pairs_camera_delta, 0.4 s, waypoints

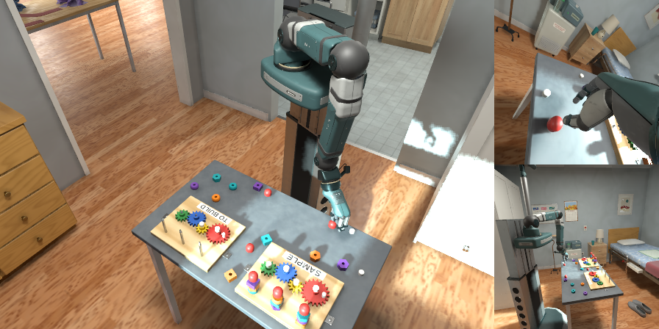R 313 205 1203, 2 74 67, 30 64 -71, 20, tips 15 22 125, 15 70 126, 7 44 74. Base. Camera 1020, -2 -74 -67

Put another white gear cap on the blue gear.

position x=+60 y=+2 z=+2 rotation rx=-0.1 ry=-5.3 rz=-4.8 grip=+6 thumb thumb_x=+0 thumb_y=-4 thumb_z=+0 index index_x=+0 index_y=+4 index_z=+0 middle middle_x=+0 middle_y=+0 middle_z=-1 | base forward=+0 left=+0 turn_left=+0.1
